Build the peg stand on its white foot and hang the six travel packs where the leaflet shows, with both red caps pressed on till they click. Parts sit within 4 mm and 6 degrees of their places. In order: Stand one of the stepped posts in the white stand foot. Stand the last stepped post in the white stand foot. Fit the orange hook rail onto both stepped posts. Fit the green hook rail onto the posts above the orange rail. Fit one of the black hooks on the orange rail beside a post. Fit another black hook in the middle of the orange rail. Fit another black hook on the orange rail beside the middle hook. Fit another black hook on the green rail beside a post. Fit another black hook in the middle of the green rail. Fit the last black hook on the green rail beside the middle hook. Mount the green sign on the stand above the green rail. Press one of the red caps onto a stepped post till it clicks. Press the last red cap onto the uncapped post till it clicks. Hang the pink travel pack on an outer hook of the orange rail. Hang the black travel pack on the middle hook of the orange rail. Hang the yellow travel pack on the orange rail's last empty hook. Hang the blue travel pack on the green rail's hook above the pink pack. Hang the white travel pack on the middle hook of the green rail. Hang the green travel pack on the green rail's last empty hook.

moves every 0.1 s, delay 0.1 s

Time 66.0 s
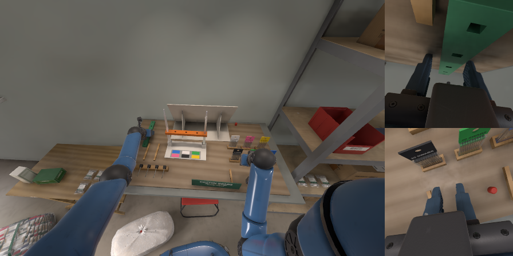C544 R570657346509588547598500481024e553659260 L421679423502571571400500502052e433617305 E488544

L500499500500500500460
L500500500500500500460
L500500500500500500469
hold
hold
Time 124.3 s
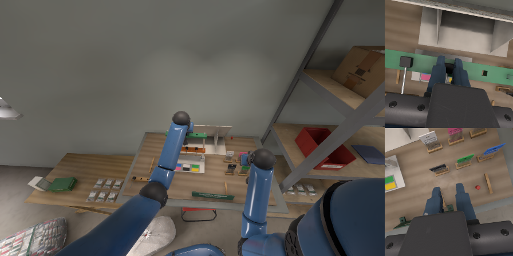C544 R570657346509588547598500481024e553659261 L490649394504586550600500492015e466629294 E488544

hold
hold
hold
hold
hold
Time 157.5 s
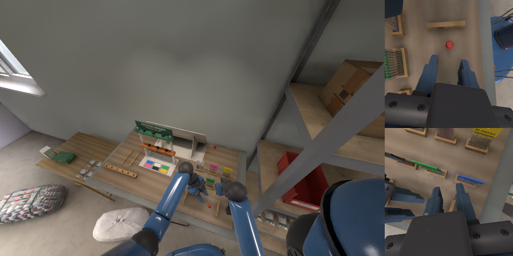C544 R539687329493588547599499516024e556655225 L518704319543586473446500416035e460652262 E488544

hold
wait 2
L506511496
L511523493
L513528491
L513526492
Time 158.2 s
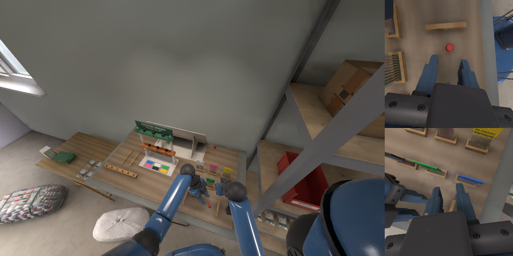C544 R539687329493588547599499516024e556655225 L520709318542587473446500416035e461652262 E488544

L510521493
L507515495
hold
L501502500
L500500500
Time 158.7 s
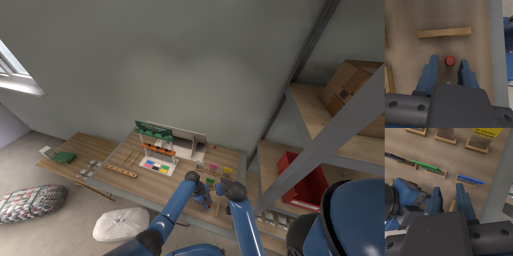C544 R539687329493588547599499516024e556655225 L525719315542587473446500416035e463652262 E488544

L500500499500500500465
hold
hold
hold
hold
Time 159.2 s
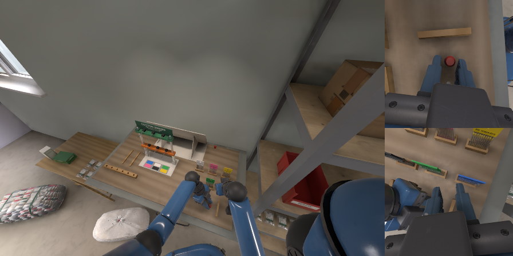C544 R539687329493588547599499516024e556655225 L525720315542587473446500416019e463652262 E488544

hold
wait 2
L500487500
L499474501
L496468501500498500500
L490468502500495500500
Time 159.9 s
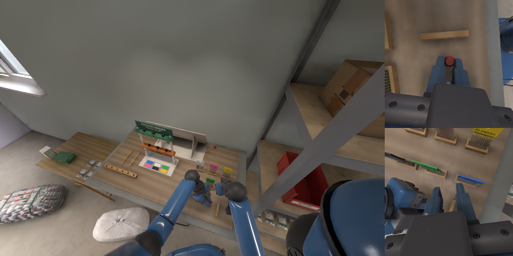C544 R539687329493588547599499516024e556655225 L525714315542587473446500416015e463652261 E488544

L477469506501491500500
L466469509502486500500
L460470510502483500500
L458470511502482500500
L458470512502482500500
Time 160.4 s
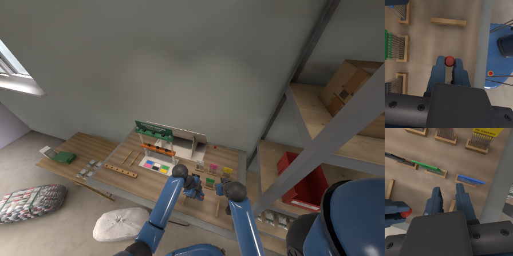C544 R539687329493588547599499516024e556655225 L511697319547587485465503406015e455656253 E488544

L458470512502482501500
L458470514502482501500
L458471515502482500500
L458472518502482500500
L459472520502482500500
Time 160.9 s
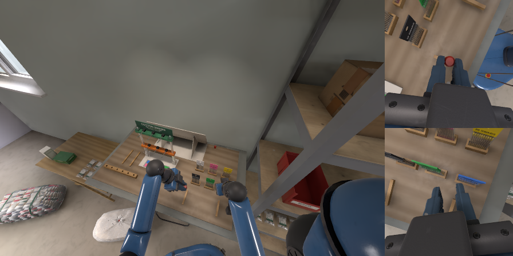C544 R539687329493588547599499516024e556655225 L488680326548588506498507400015e449657248 E488544

L459473523502482499500
L460474524502482499500
L461474526502481500500
L461475529501481500500
L462476531501482499500
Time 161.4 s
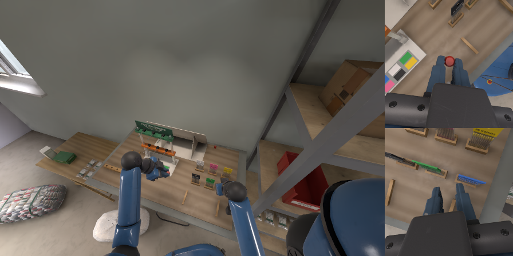C544 R539687329493588547599499516024e556655225 L465665338544586525533511406015e445656254 E488544

L463477533501482498500
L463478534501482498500
L463478535501482499500
L463478535501482499500
L464478535501482499500
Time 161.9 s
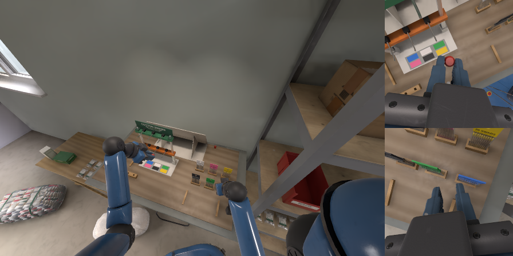C544 R539687329493588547599499516024e556655225 L444653356535585540563510423015e438650269 E488544

L464478535501482499500
L464478535502482498500
L463478535502482498500
L464479535501483499500
L469481538499484498500
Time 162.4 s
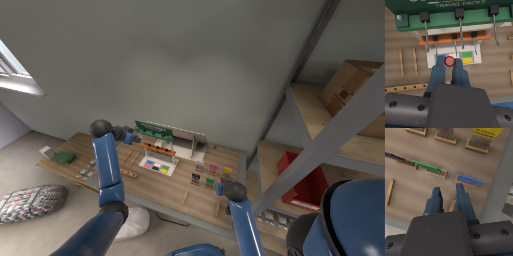C544 R539687329493588547599499516024e556655225 L424641375523583551585509448015e430640283 E488544

L476486541497486497500
L487494541495490497500
L498503536494495498500
L504512526496498499500
L504516516
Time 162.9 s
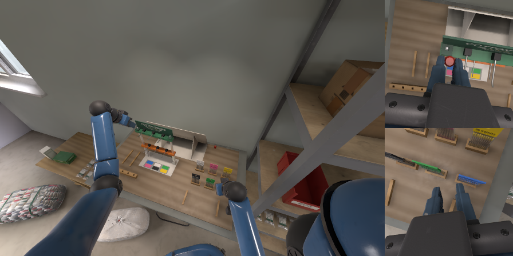C544 R539687329493588547599499516024e556655225 L413636396516586549595501467015e425623299 E488544

L503511507500500500500
hold
L501500500
hold
L501501500
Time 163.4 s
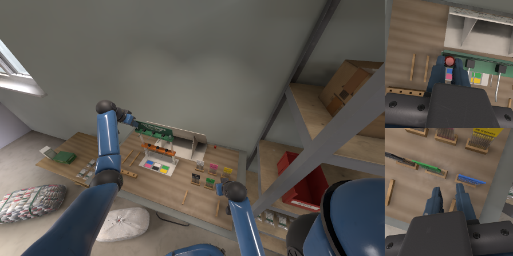C544 R539687329493588547599499516024e556655225 L414640400515586548595501468015e426620302 E488544

L501503500
L500504500
L500505500
L500505500
L500505500
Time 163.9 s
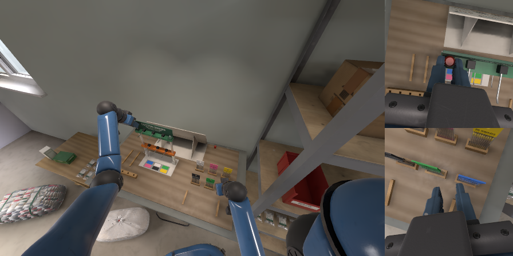C544 R539687329493588547599499516024e556655225 L414642401516586548595501468015e426621301 E488544

L500505500
L501505500
L501504500499500500500
L500503500
L500503500498500500500
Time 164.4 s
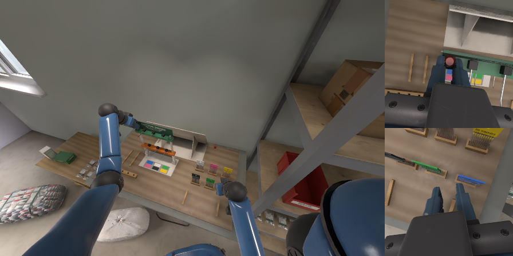C544 R539687329493588547599499516024e556655225 L414645401516587547595500468015e426621301 E488544

L500504500
L501504500
L500506499
L500508499
L500510499
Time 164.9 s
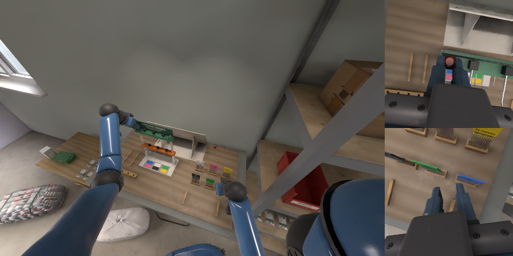C544 R539687329493588547599499516024e556655226 L414646401516587547595500468015e426621301 E488544

L500512500
L499515500
L499501501498500500500
hold
hold
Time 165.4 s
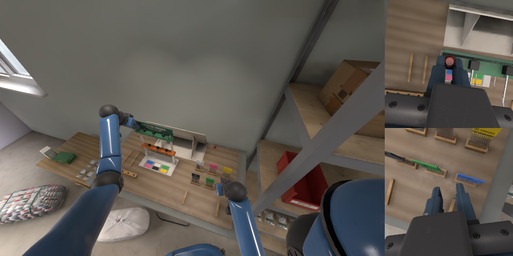C544 R539687330493588547599499516024e556655226 L414646401516587547595500468015e425622301 E488544

hold
hold
hold
hold
L500501500500500500516
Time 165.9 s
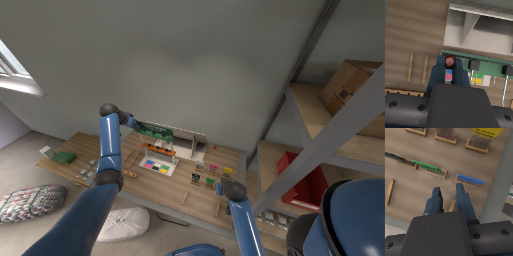C544 R539687329493588547599499516024e556655225 L414646401516587546595500468015e426621301 E488544

L500501500499500500500
hold
hold
hold
hold
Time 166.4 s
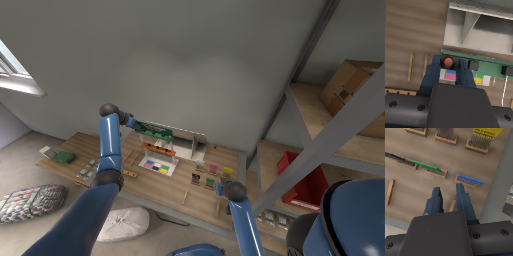C544 R539687329493588547599499516024e556655225 L414646401516588546595500468031e426621301 E488544

hold
hold
R501496512 L498488494
R502492526501499500500 L496477486
R503489537502498501500 L496474478502497500500
R504488544 L498478469504493500500
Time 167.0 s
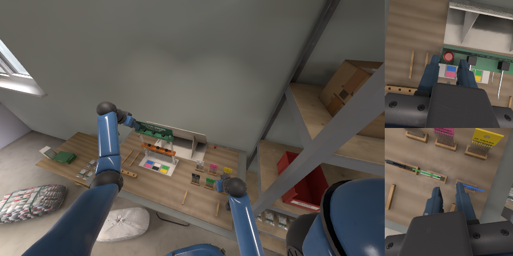C544 R539685335493587548599499517024e555657231 L413641398515588546595500468031e425621301 E488544

R505489548501498500500 L500486461506489500500
R504492549501497499500 L502494456508486500500
R502499548500497498500 L503498453509485499500
R501506548499497498500 L503499452509485499500
R501512547500497499500 L502499452509485499500
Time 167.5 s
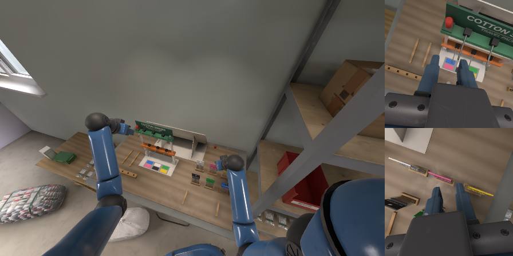C544 R541682361491587548598498521024e551659258 L414635377504581559599503489031e429639284 E488544

R502516547501497499504 L502498453509485499500
R504517547502498501500 L502498453509485500500
R506517546503498503508 L503498455508485500500
R508518545505499504500 L503499463507488499500
R508520544506500504500 L502499473505492500500
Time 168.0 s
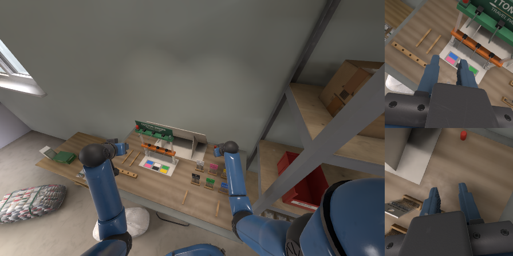C544 R542690387488586549597499526032e551655280 L416634351486570570598501518031e438654260 E488544

R509524542508501503500 L500500485503495500500
R510526537509503502500 L499500496
R510525527507504501500
R508520517506504500500
R505511507504502499500
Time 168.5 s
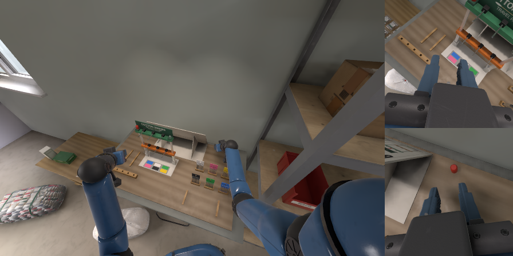C544 R547703408485579560597501523032e553649293 L416633344481566573597500526031e440656252 E488544

hold
R500500499
hold
hold
hold
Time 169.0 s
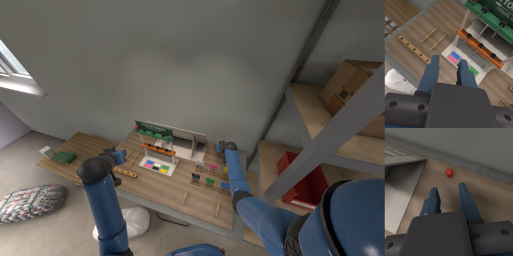C544 R548705411487577563598499522032e553649295 L416633344481566573597500526031e440656252 E488544

hold
L500500500
hold
L500500500
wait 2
R499510509 L500500500
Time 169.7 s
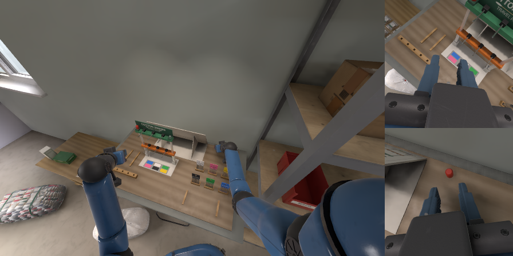C544 R548706410487577563598499522032e553649294 L416634344481566573597500526031e440656252 E488544

R498520518
R497524521
R496524520
R497519516
R498512510
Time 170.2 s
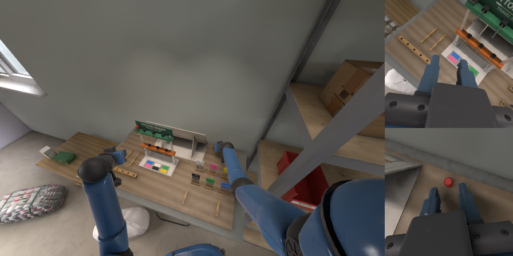C544 R547716419487577563598499522032e553640308 L416634344481566573597500526031e440656252 E488544

R499505504
hold
R500500500
R500500500500500500468
hold
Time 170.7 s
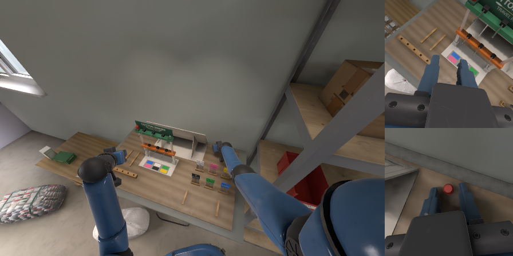C544 R546719422487577563598499522032e553633316 L416634344481566573597500526031e440656252 E488544

hold
hold
R500499500
hold
hold
hold
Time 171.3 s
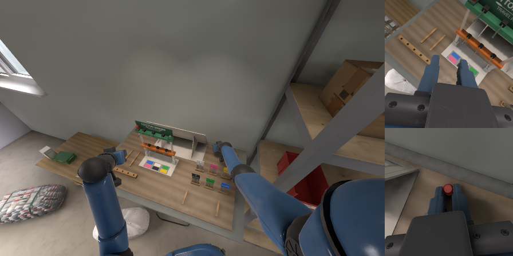C544 R546719422487577563598499522015e553633316 L416634344481566573597500526031e440656252 E488544

R500487500
R499473500
R497467496500501500500
R494465491
R489464482500502500500
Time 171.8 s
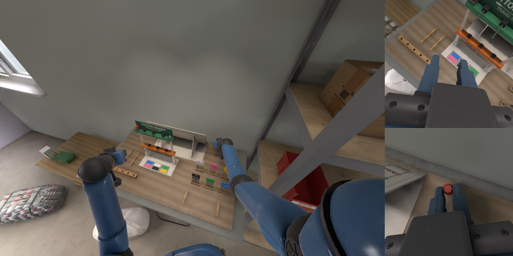C544 R545708420487577563598499521015e552640308 L416634344481566573597500526031e440656252 E488544

R483464474500504500500
R480464469501505501500
R479463468500505501500
R477463468500505500500
R474463470500505500500
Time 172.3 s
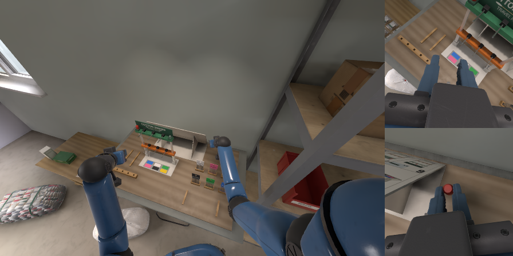C544 R536687405492577564599500513015e549651290 L416634344481566573597500526031e440656252 E488544

R471465472499505500500
R468466474499505500500
R464467476499506500500
R461468478498506500500
R459470480498506501500
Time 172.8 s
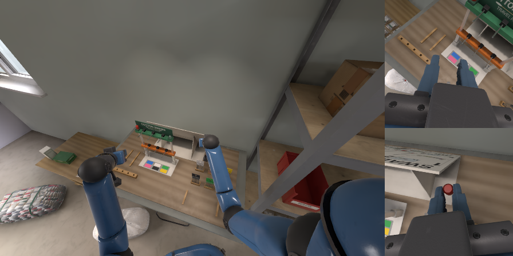C544 R519668390499577564600500503015e543654282 L416634344481566573597500526031e440656252 E488544

R458471482498506501500
R457471483499506500500
R456471484499506500500
R456472486499507500500
R456472490499508500500
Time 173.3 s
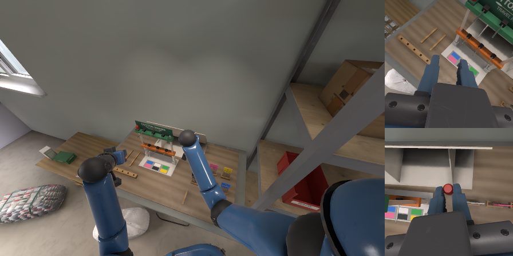C544 R496652380505578562600500491015e531650287 L416634344481566573597500526031e440656252 E488544

R454472495500509500500
R454473500501510500500
R457476504502510499500
R461480507502509499500
R475495509502506499500
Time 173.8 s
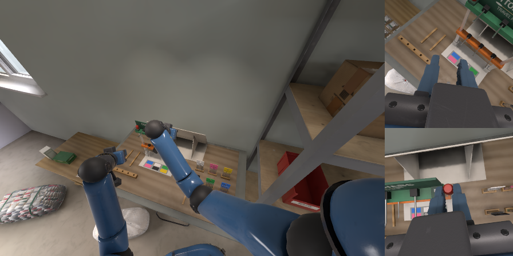C544 R472638380518577561596499473015e511637295 L416634344481566573597500526031e440656252 E488544

R489509510501503500500
R498511507
R501505503
hold
hold
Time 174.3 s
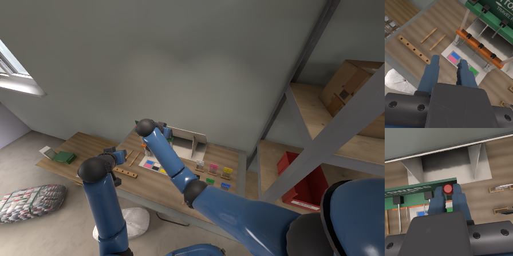C544 R467640383521577561595500468015e505632297 L416634344481566573597500526031e440656252 E488544

hold
hold
hold
R501502500
R502505499
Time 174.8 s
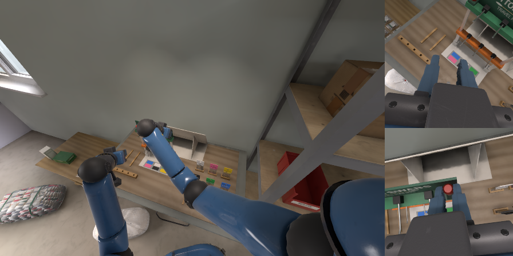C544 R467641383521577561595500468015e505632297 L416634344481566573597500526031e440656252 E488544

R501506499
R500505499
R500505500
R500505500
R501504500499501500500
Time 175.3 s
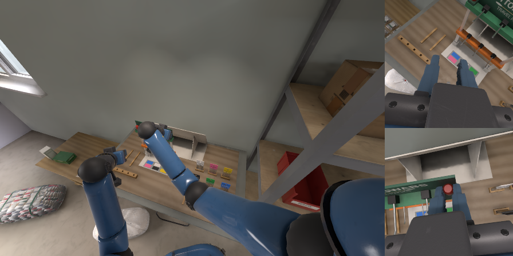C544 R467644383521577561595500468015e506633297 L416634344481566573597500526031e440656252 E488544

R501503500
R500503501499500501500
R500504500
R501505500499500500500
R500507499
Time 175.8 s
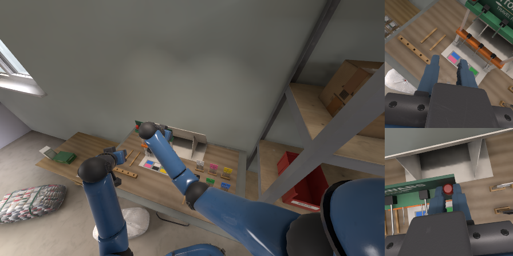C544 R467646383520578560595500468015e507634297 L416634344481566573597500526031e440656252 E488544

R500509500
R500512500
R500501501499500500500
hold
hold
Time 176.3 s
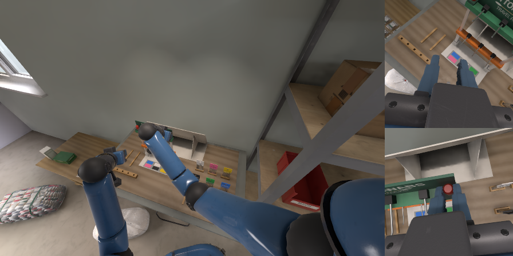C544 R467646383520577560595500468015e507634297 L416634344481566573597500526031e440656252 E488544

hold
hold
hold
hold
R500500500499500500516
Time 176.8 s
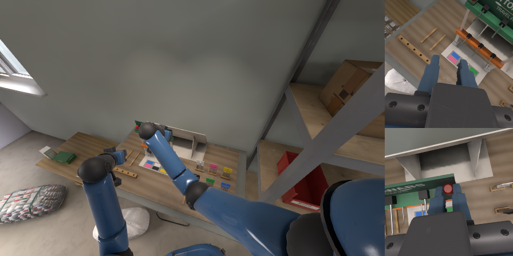C544 R467646383521577560595500468015e506634297 L416633344481566573597500526031e440656252 E488544

R501500500
hold
hold
hold
hold
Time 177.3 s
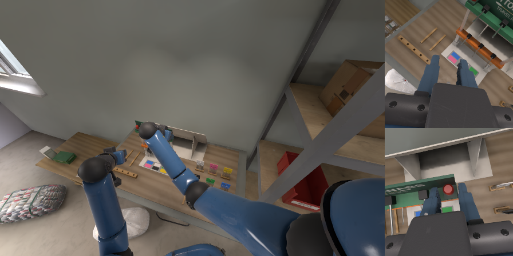C544 R467646383521578559595500468031e507633297 L416634344481566573597500526031e440656252 E488544

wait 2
R497489492
R496481484
R503483477499498500500
R513493473499496500500
R525508473498495500500
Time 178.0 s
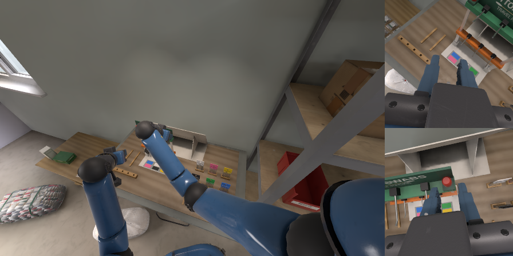C544 R467640377520578559595499469031e506634295 L416634344481566573597500526031e440656252 E488544

R534520476497494500500
R539526477497493500500
R539527477497493500500
R538526477497494500500
R536526477497494500500
